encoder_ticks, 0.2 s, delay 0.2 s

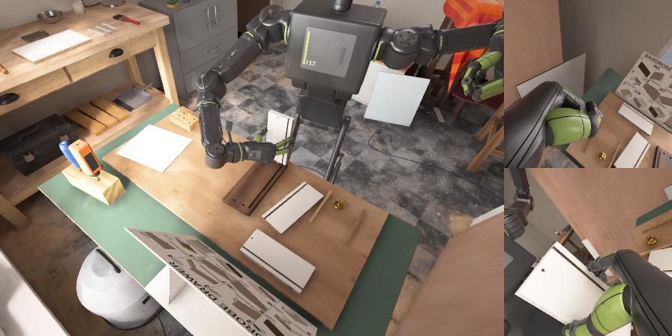R joints 59 27 -73 65 146 -97 -16, 358 -58 986, -98 14 -15, 14 99 0, 79, tips 18 1 126, 25 96 127, 8 95 125, -10 43 56, -22 42 51. L joints 58 114 -23 126 111 -64 86, 352 340 1257, 35 -65 -68, -77 -61 19, 0, tips 36 -67 102, 21 -42 64, 5 -40 65, -9 -37 64, -23 -37 57. Torso joints 447. Base. Camera 1025 149 1594, -61 -27 -74, -42 91 1
2716,2350,1223,2783,3706,940,1863,79,18,1,126,25,96,127,8,95,125,-10,43,56,-22,42,51,2712,3340,1790,3484,3315,1322,3026,0,36,-67,102,21,-42,64,5,-40,65,-9,-37,64,-23,-37,57,447,0,0,2048

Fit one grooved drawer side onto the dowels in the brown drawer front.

2714,2350,1220,2781,3701,941,1861,81,18,-1,126,25,98,126,8,97,125,-11,43,55,-22,42,51,2711,3339,1791,3484,3314,1322,3026,0,35,-65,102,21,-42,64,5,-40,65,-10,-38,59,-21,-37,55,447,0,0,2048
